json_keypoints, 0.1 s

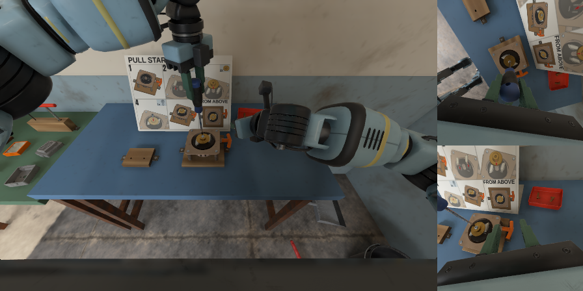R 563 -72 156, 74 28 -62, 35 -94 0, 40. L 576 63 261, 0 -1 -100, 81 -59 1, 33. Base. Head 0 50. Camera 203 0 472, 64 0 -76, 0 -100 0
{"right": {"points": [474.6, -104.6, 230.0, 552.3, -43.4, 155.8, 573.4, -99.7, 155.9]}, "left": {"points": [575.6, 63.8, 381.0, 597.4, 47.0, 261.2, 554.6, 78.4, 260.7]}, "base": [0.0, 0.0, 0.000], "head": [-0.001, 0.871]}

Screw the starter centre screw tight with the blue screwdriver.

{"left": {"points": [574.2, 64.8, 381.0, 595.8, 60.8, 261.0, 552.3, 66.6, 261.0]}, "base": [0.0, 0.1, 0.000]}
